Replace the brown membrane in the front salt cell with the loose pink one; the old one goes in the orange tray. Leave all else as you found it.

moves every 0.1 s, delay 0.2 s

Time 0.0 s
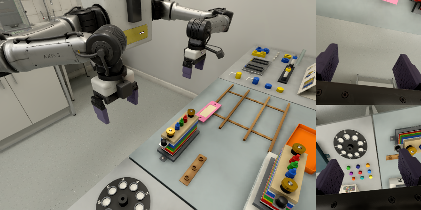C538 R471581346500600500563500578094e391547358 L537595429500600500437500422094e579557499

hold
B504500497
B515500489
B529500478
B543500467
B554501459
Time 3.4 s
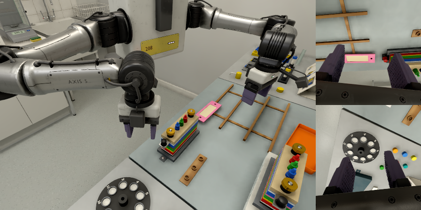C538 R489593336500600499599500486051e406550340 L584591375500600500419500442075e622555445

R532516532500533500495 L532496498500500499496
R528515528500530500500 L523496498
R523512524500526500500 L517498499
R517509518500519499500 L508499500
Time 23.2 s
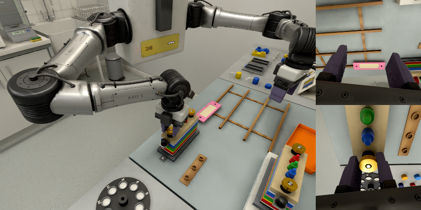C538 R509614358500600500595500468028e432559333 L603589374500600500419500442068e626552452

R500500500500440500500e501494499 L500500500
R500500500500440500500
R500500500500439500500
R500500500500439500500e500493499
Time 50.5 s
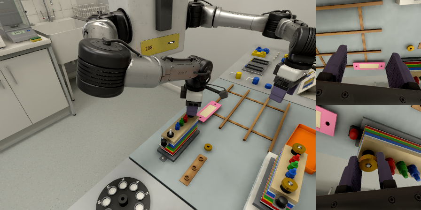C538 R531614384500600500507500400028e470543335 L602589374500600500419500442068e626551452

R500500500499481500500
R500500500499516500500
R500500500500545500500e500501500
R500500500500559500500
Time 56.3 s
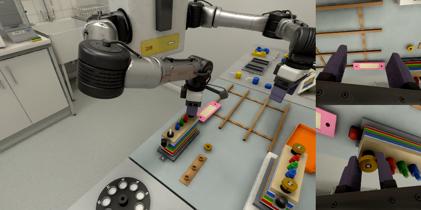C538 R531614384501600500504500400029e470543335 L603589374500600500419500442068e626552452

hold
R499500500499516500500
R500500500499545500500e499501499
R501500500500559500500
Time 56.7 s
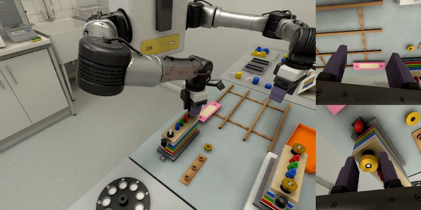C538 R530614384500600500538500407037e470542335 L602589374500600500419500442068e626552452

R501500500500562500500
R500500500500562500500
R500500500500562499500e499504500
R500500500499562499500
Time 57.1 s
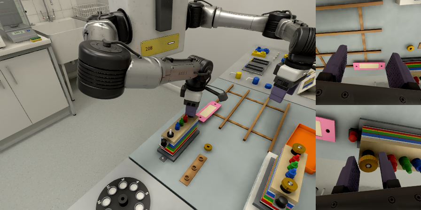C538 R531614384500600500456500410035e470544335 L603589374500600500419500442068e626552452

R500500500499562500500
R500501500500562500500
R500500500500562500500e498505499
R500500500500562500500
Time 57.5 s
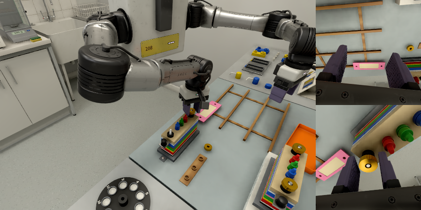C538 R531614384500600499402500478035e469546334 L603589374500600500419500442068e626552452

R500500500500561499500
R500501500500562499500e498505499
R500500500500562500500
R500500500500561500500
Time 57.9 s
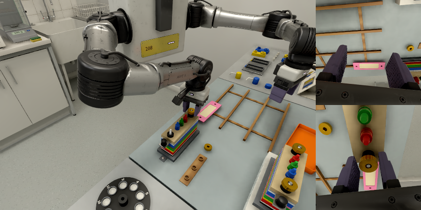C538 R531614384500600500422500563035e468549334 L603589374500600500419500442068e626552452

R500500500500561500500
R500500500500562500500e499506500
R500500500500562500500
R500500500500562499500
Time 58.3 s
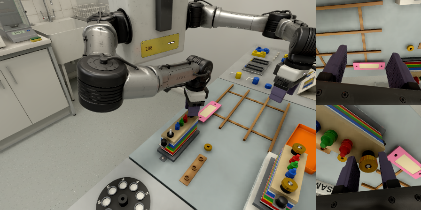C538 R531614384500600500512500599035e468552334 L603589374500600500419500442068e626552452

R500501500500562499500e498506500
R500501500500562500500
R500500500500561500500
R500500500500562500500
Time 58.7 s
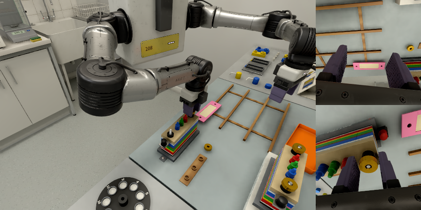C538 R531614384500600500585500552035e467555334 L602589374500600500419500442068e626552452

R499500500500559500465
R500500500500543500500
R500500500500521500500e500500500
R500500500500487500500
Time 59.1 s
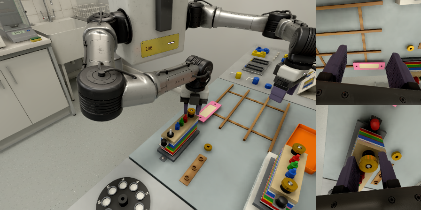C538 R531614384500600500597500476034e466559334 L603589374500600500419500442068e626552452

R500500500500457500500
R500500500500443500500
R500500500500440500500e503489500
R500500500500439500500
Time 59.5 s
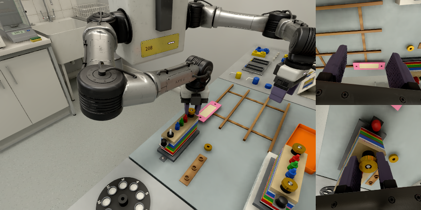C538 R531614384500600500600500510029e467558334 L603589374500600500419500442068e626552452

R500500500500440500500
R500500500500440500500
R500500500500440500500
R500500500500439500500e502490500
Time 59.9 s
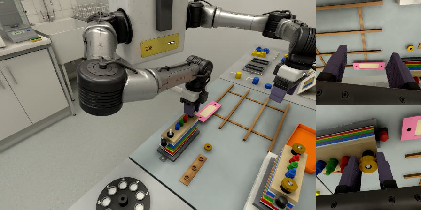C538 R531614384500600500547500588029e467554334 L603589374500600500419500442068e626552452

R500499500500439501500
R500499500500440501500
R500499500500440500500
R500499500500440500500e502493500
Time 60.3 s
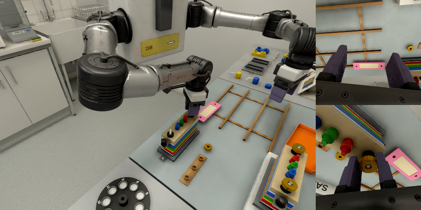C538 R531614384500600500462500592029e468551334 L603589374500600500419500442068e626551452

R500499500500440500500
R500499500500439500500
R500499500500439501500e503492501
R500499500500440501500
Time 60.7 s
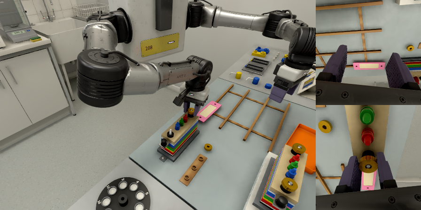C538 R531614384500600500404500529029e469548334 L603589374500600500419500442068e626551452

R500499500500440501500
R500499500500440501500e503492501
R500500500500440500500
R500500500500440500500
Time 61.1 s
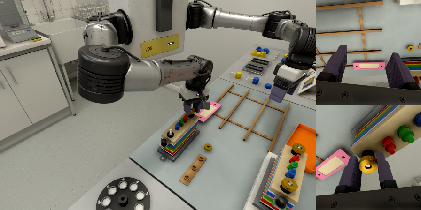C538 R531614384500600500411500455029e469546334 L603589374500600500419500442068e626552452

R499500500500439500500
R500500500500439500500e502492501
R500500500500443500500
R500500500500460501500
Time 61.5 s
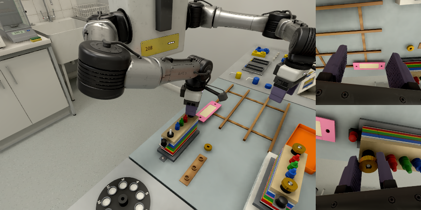C538 R531614384500600500489500401029e470543335 L603589374500600500419500442068e626552452

R500499500500478501500
R500497500500491500500
R500496500
hold
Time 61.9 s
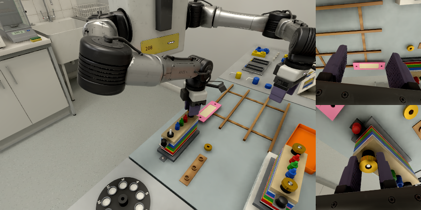C538 R531613384500600500529500404029e471542335 L603589374500600500419500442068e626551452

hold
hold
R500494500500506500500
R500488500500513500500
R501481499500523500500
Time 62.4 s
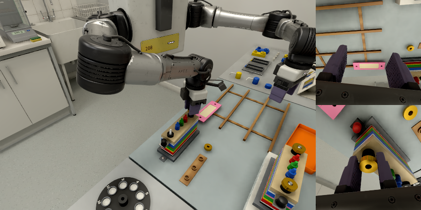C538 R531613384500600500529500404029e470541335 L603589374500600500419500442068e626551452

R502479498500533500500
R506482497500540500500e501489502
R512490495500544500500e505492502
R518500492500546500500e511499503
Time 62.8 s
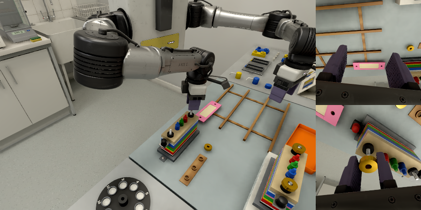C538 R531605383500600500490500401029e469537335 L603589374500600500419500442068e626552452

R523508489500546500500e514505503
R527517487500546500500e517512503
R529524486500546499500e519515504
R529527487499546499500
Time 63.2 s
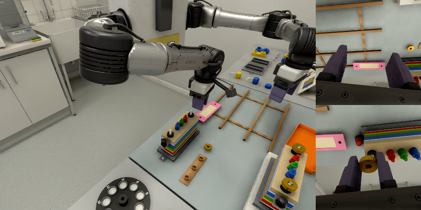C538 R539606380499600500430500428029e475539336 L603589374500600500419500442068e626552452

R526528488499546500500
R521528490500546500500
R516527492500545499500
R512525495499544499500e510515504
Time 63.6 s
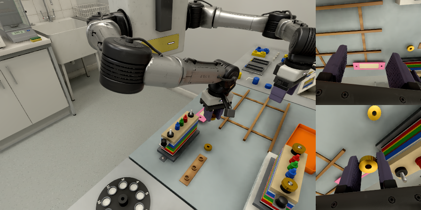C538 R550616375499600500402499479029e482544338 L603589374500600500419500442068e626552452

R509524496499542500500
R506521497500535500500
R503519498500525500500
R501517499500514500500
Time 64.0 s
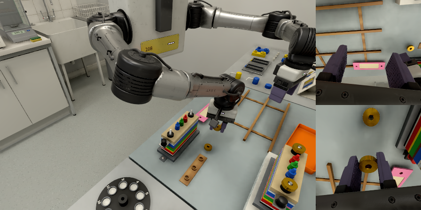C538 R556627373500600500409500542029e486552340 L602589374500600500419500442068e626552452

R501516500500506500500
R501515500
R500514500
R500514500
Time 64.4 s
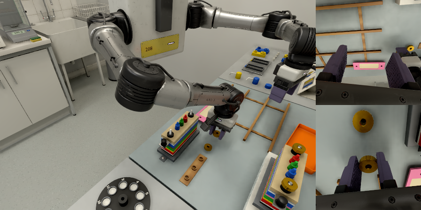C538 R557634372500600500423499563029e487558341 L603589374500600500419500442068e626552452

R500512500500500500510
R500508500500500500509
hold
hold
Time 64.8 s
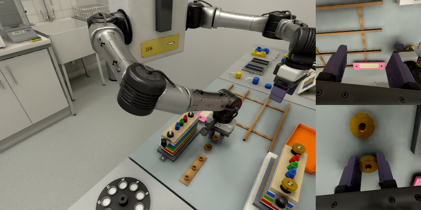C538 R557641372500600500423499564029e488562342 L603589374500600500419500442068e626552452

hold
hold
hold
hold
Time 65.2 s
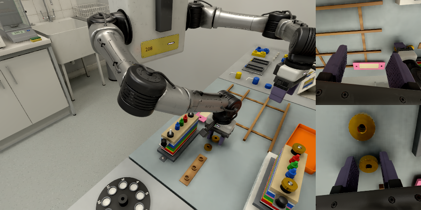C538 R557641372500600500423500563038e488562342 L603589374500600500419500442068e626552452

R500493500e499493499
R500486500500500500503e498489498
R500478500e497484497
R499474500500500500508e497484497
R498468500e495479496
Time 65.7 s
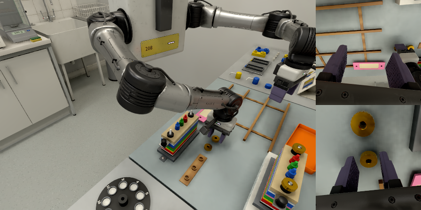C538 R557636372500600500423500563041e488558341 L603589374500600500419500442068e626552452

R496467500500500500504
R492465500
R488465500500500500505
R480467500
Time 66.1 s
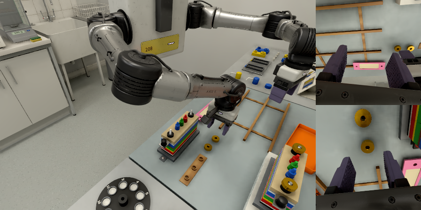C538 R555624372500600500423500563050e486552340 L603589374500600500419500442068e626552452

R472470500500500500505
R463475499e466480491
R457482499500500501505
R453489499
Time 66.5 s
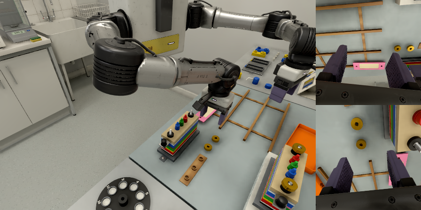C538 R546610372501600500423501563060e477543337 L603589374500600500419500442068e626552452

R454494499501500500503
R461499499
R470504500
R482513500
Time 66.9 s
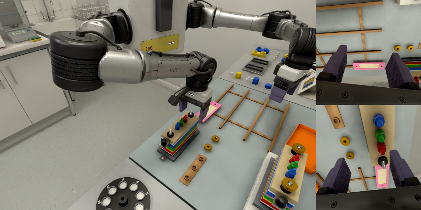C538 R525606371501600500423501563068e455539332 L602589374500600500419500442068e626552452

R491520500500500501500
R497525500e503511499
R500526500
R500526500
